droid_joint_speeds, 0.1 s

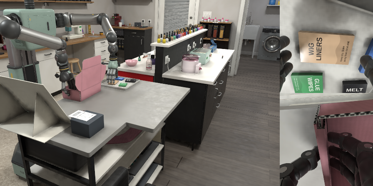R joints 93 34 -114 112 -66 -16 76, 490 -152 45, 16 0 -99, 0 100 0, 3, tips 0 -12 144, 23 9 146, 0 9 146, -23 9 146. L joints 95 37 -118 88 -65 4 63, 565 256 41, 0 0 -100, -20 98 0, 106, tips 0 62 145, 23 -61 146, 0 -61 147, -23 -61 147. Torso joints 743. Base. Camera 1508 -1204 588, -41 84 -36, 90 44 1

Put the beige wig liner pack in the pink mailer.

[0.00, 0.00, 0.00, -0.01, 0.00, 0.00, 0.00, 1.00, 0.000, 0.000, 0.000, 0.000, 0.000, 0.000, 0.000, 0.000, 0.000, 0.000, 0.000, 0.000, -0.16, -0.05, -0.02, -0.13, 0.11, -0.06, -0.06, 0.16, 0.000, 0.000, 0.000, 0.000, 0.000, 0.000, 0.000, 0.000, 0.000, 0.000, 0.000, 0.000, 0.000, 0.000, 0.000, 0.00]
